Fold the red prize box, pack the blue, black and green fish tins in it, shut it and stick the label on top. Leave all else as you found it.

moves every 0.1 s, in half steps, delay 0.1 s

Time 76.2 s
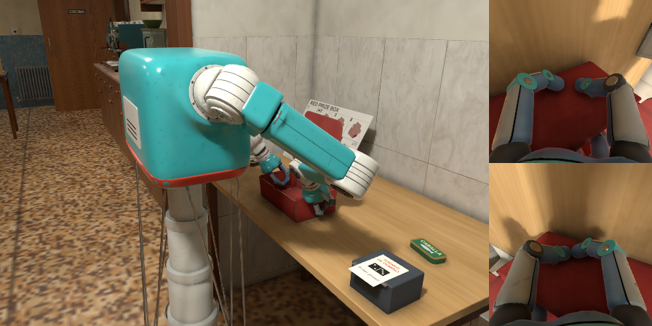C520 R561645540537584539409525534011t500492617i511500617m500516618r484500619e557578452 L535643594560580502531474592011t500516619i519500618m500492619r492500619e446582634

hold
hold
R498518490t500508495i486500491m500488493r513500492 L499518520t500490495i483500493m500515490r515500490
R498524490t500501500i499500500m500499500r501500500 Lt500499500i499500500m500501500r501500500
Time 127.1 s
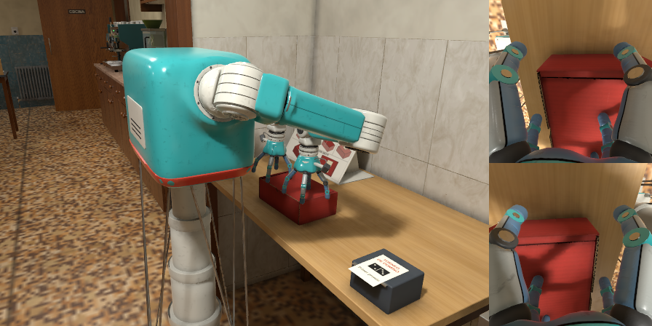C520 R546628534497600492404499529123t500432624i568500623m500568623r434500624e564559469 L522627580492600501529501596123t500568623i569500623m500432623r433500624e478562631

R526498515 L525498512r498500500 B486500500
R528500516r499500499 L527500513 B485500500
R527500513r497500499 L527500513r497500499 B485500500
R525500512 L526500511 B486500500
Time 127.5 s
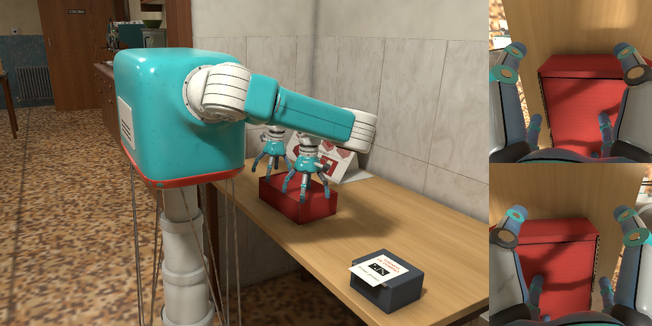C520 R546628534497600492404499529123t500432624i568500623m500568623r434500624e558558469 L522627580492600501529501596123t500568623i569500623m500432623r433500624e474561627

R523498511r497500499 L524500510r497500499 B487500500
R519498511r496500499 L520500510r497500499 B489500500
R515498510 L514498507 B491500500
R510498507r497500499 L509498504 B494500500
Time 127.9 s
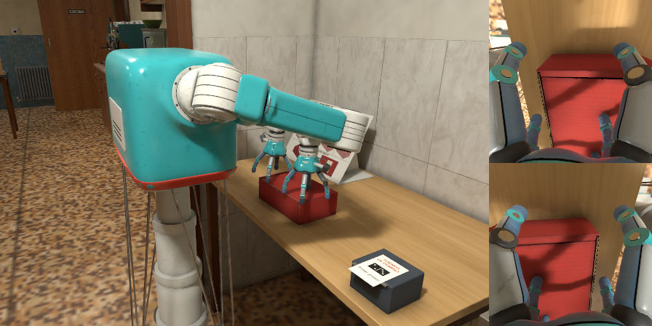C520 R546628534497600492404499529123t500432624i568500623m500568623r431500623e554558468 L522627580492600501529501596123t500568623i569500623m500432623r431500623e472560624

R505498503 L505498503 B496500500
L502498501r501500500
hold
Rr501500500
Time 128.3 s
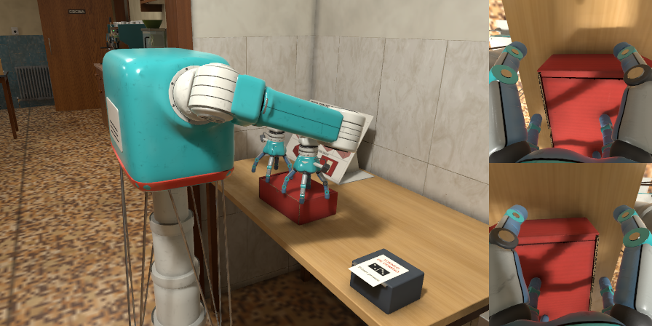C520 R546628534497600492404499529123t500432624i568500623m500568623r430500623e553558468 L522627580491600501529501596123t500568623i569500623m500432623r431500623e471560623

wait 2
R498468499t500505500i496500500m500495500r506500501 L482502505493498496500
R503444490501500498500t500512500i489500500m500488500r513500501 L465506512487496491500
R519452452506500492500i489500500m500488500r513500500 L456508516485496490500
R539478408510500485500t500508500i489500500m500489500r511500500 L458508513484496492500r501500501
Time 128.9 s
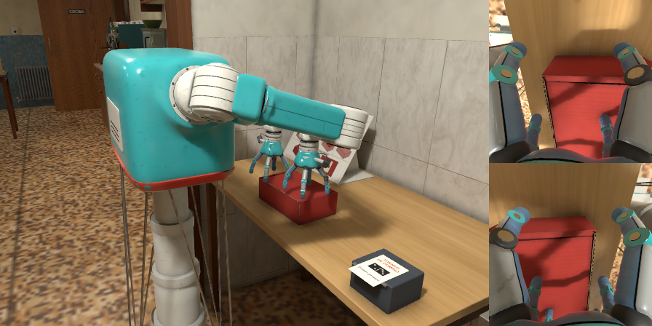C520 R546621533498600493404500529108t500439624i561500624m500561623r438500624e556553463 L518629581496600495528506596123t500568623i569500623m500432623r430500623e463562629

R551492382514498480500t500505500i489500500m500488500r511500500 L459508511484498492500
R552494381514498480500t500504500i489500500m500488500r512500500 L461508512484498492500r502500501
R550492384512500479500t500505500i489500500m500488500r512500500 L473504509r503500501
R553492383512500479500t500507500i489500500m500488500r511500500 L487500503496498498500r504500501
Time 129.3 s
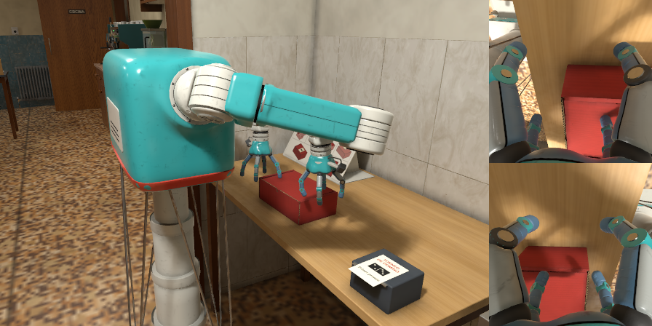C520 R558620509512599503405511529087t500447624i549500624m500547623r452500623e559549434 L510631584502599483527516595123t500568623i569500623m500432623r429500622e452563635

R555494384514498480500t500508500i489500500m500490500r511500500
R554494386514498480500t500508500i495500500m500495500r505500500 Lr504500502
R550492389512500479500t500508500i495500500m500496500r505500500
R543492385512500479500t500510500 Lr504500501
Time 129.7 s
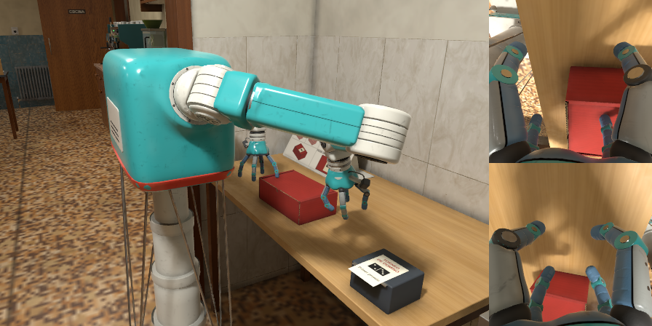C520 R571618481529595513408524530067t500457624i539500624m500537623r462500623e551543406 L510631584502598483526516595123t500568623i569500623m500432623r430500623e451563635

R507494385512500484500t500507498i486500497m500487497r514500497
R468496384509500487500t500503500i498500500m500499500r501500500 Lr505500501
R445496384509500487500t500502500r499500500
R443496385509500487500i505500501
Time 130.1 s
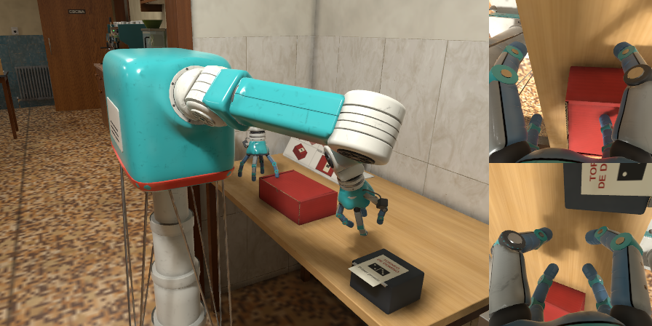C520 R567618457540590520411532532056t500463623i533500623m500533623r467500623e535532384 L510631584502598483526516595123t500568623i569500623m500432623r431500623e451563635

R445496384509500487500
R451500391508500488500
R472524421506498492500
R493546459504498495500
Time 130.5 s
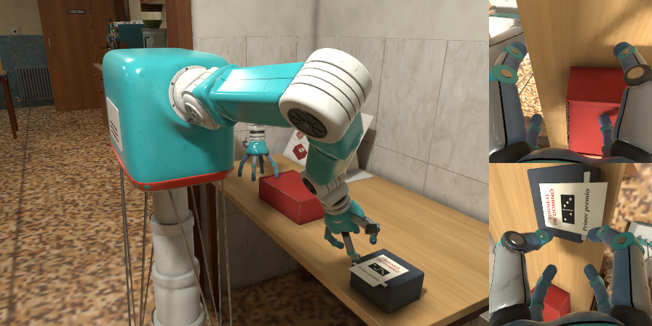C520 R557619435547585526413538533057t500464623i536500623m500535623r465500623e520519375 L509631584502598483526516595123t500568623i569500623m500432623r432500623e451563635

R504538482
R503514495501500498500
hold
hold
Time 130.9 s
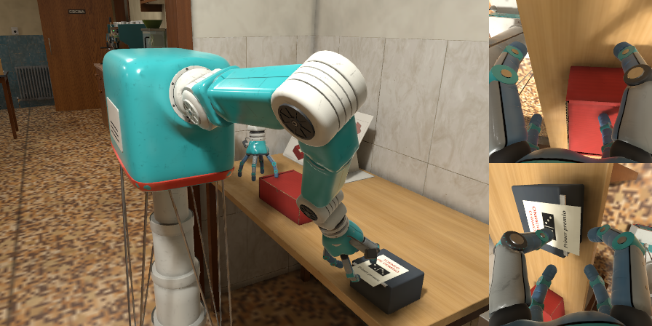C520 R558624432547584527414538533057t500464623i536500623m500535623r465500623e520523375 L510630584503598483526516595123t500568623i569500623m500432623r433500623e451563635

Lr502500501
hold
R502498501 Lr501500501
hold
hold
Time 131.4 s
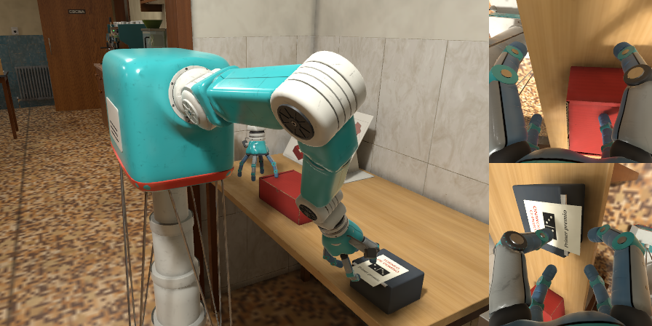C520 R558624433548584527414538533057t500464623i536500623m500535623r465500623e521523375 L510630584503598483526516595123t500568623i569500623m500432623r432500624e451563635

Lr501500500
hold
Lr500500499
R505512498
R514536494500498500500
R527542500
R540524513 Lr500500501
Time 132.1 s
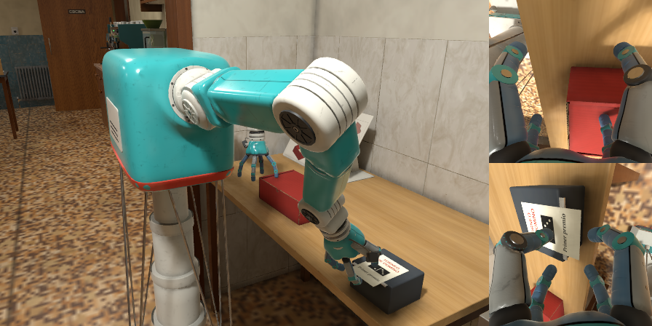C520 R560629432547584527413538532057t500464623i536500623m500535623r465500623e523528375 L509631584502598483526516595123t500568623i569500623m500432623r432500623e451563635

R537504520e522516513
R519498511e513506509
Re506502505
R498498499
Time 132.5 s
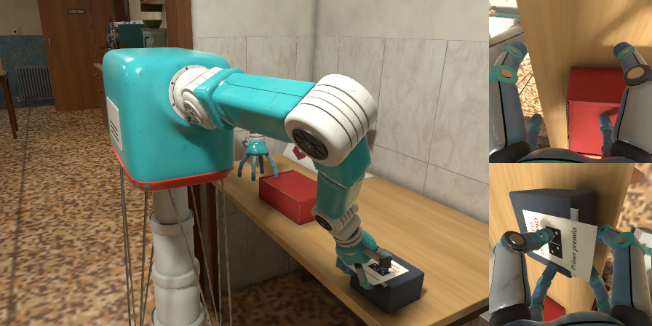C520 R566632435547584527413538532057t500464623i536500623m500535623r465500623e526530377 L510631584503598483526516595123t500568623i569500623m500432623r431500623e451563635

hold
hold
hold
hold
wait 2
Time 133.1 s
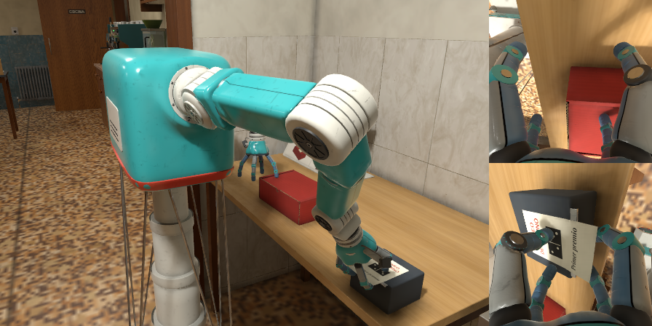C520 R566631435547584527413538532057t500464623i536500623m500535623r465500623e526530377 L510631584503598483526516595123t500568623i569500623m500432623r431500623e451563635

R498496499t500505500i495500500m500495500r505500500
R498494499
R498494499t500506500i494500500m500495500
R499492497t500506500i494500500m500495500r505500500
R499492497t500506500i494500500m500495500r505500500 Lr500500499
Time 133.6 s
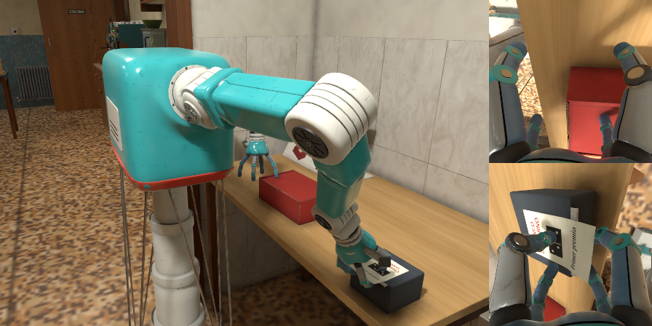C520 R566631435547584527413538532045t500471623i530500623m500530623r470500623e525529377 L510631584503598483526516595123t500568623i569500623m500432623r431500623e451563635

R498494499t500506500i494500500m500495500
R498494499t500506500i494500500m500495500r505500500
R496494498t500505500i494500500m500495500r505500500
R496492498t500505500i494500500m500495500r505500500
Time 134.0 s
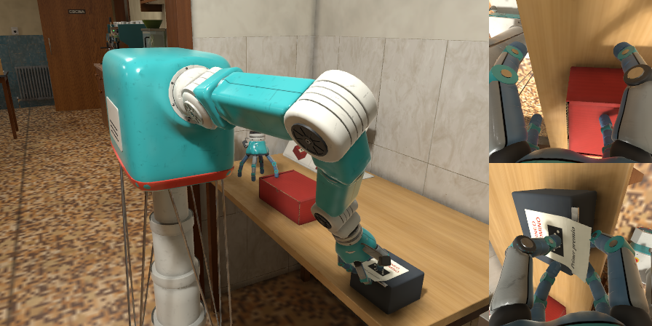C520 R566630434547584527413538532034t500478623i524500623m500525623r474500623e525528377 L510631584502598483526516595123t500568623i569500623m500432623r431500622e451563635

Rt500505500i494500500m500495500r505500500 Lr500500501
R498494499t500505500i494500500m500495500r505500500
R498494499t500505500i494500500m500495500r505500500
R498492499t500505500i494500500m500494500r505500500
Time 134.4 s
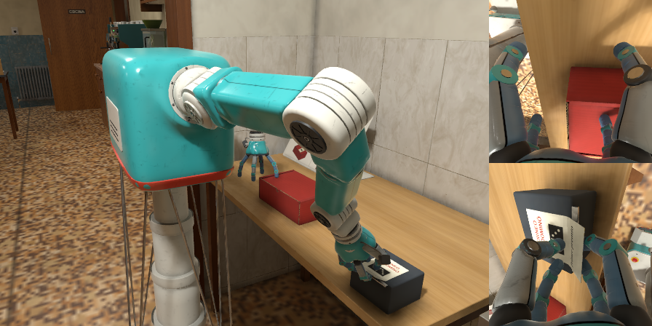C520 R565629434547584527414538532021t500484623i517500624m500519623r481500623e525527376 L510631584502598483526516595123t500568623i569500623m500432623r431500623e451563635

R498492499t500505500i494500500m500494500r505500500
R498494499t500506500i494500500m500494500r505500500
R498494499t500506500i493500500m500494500r505500500
R498494499t500506500i493500499m500494500r505500500
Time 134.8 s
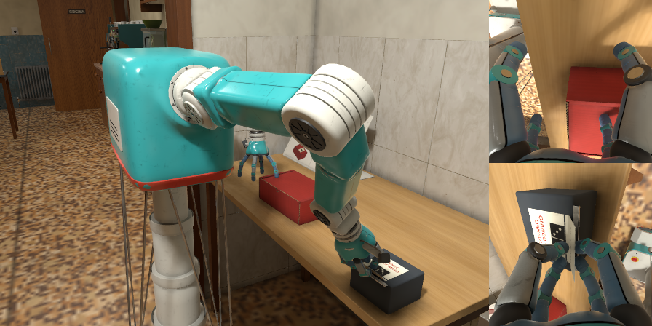C520 R565628434547584527413538532010t500490624i511500624m500513624r485500623e524527376 L510631584502598483526516595123t500568623i569500623m500432623r431500623e451563635

R498494499t500506500i493500499m500494500r505500500
Rt500501499m500494499r506500499
Ri495500498m500493499r506500500
Ri497500498m500498499r506500500
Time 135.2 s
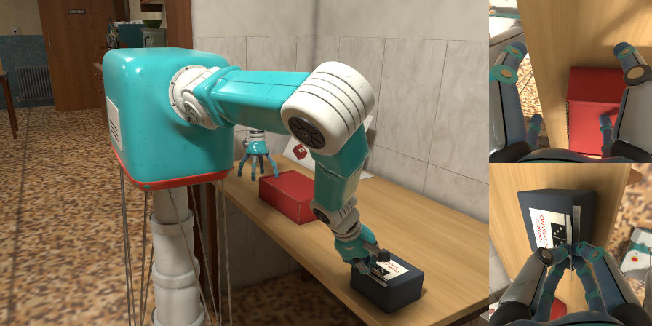C520 R565627434547584527414538532003t500492624i508500625m500509624r491500623e524526376 L510631584502598483526516595123t500568623i569500623m500432623r431500623e451563635

R499492502r506500500
R504472502t500513492i481500488m500482488r516500489
R508448506t500523484i467500473m500468474r529500474
R517426511t500526480i463500466m500464467r534500467
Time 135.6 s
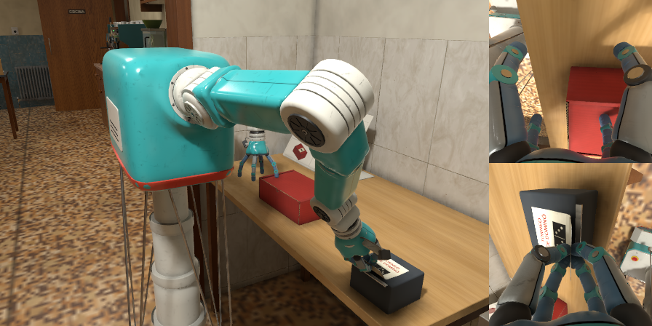C520 R566622435547584527414538532000t500494622i506500623m500506623r494500623e523522376 L510631584502598483526516595123t500568623i569500623m500432623r431500623e451563635

R522410513t500522484i467500472m500468473r530500473
R524404514i467500472
R519412520500498500500t500522484i467500471m500468472r530500473 Lr501500500
R511444554499498502500t500523483i466500470m500467471r531500472
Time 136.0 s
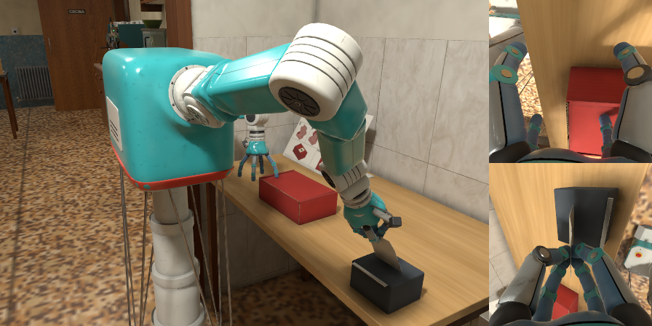C520 R571605437548584527414539533000t500494622i506500623m500506623r494500623e518511376 L510631584502598483526516595123t500568623i569500623m500432623r431500623e451563635

R505478594498500504500i466500469r532500471
R502498614498500504500t500523482i465500468m500466470r532500470
R501500616497500501500t500524481i464500467m500466469r533500469
R499498615497500501500i464500466m500465468r533500468
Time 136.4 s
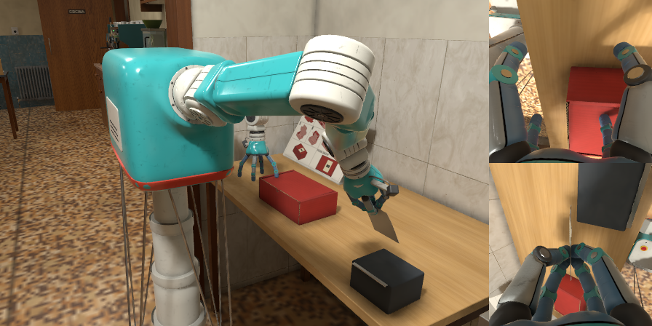C520 R572601460545585526413537531000t500495622i505500623m500506623r494500623e533524383 L510631584502598483526516595123t500568623i569500623m500432623r432500623e451563635

R497496615498500504500t500525480i464500465m500465467r534500467e586562583
R488498615498500504500e579554592
R477500611t500526479i463500464m500464466r535500465e569552601
R468498611498500504500i462500463m500464465r535500464e561546608
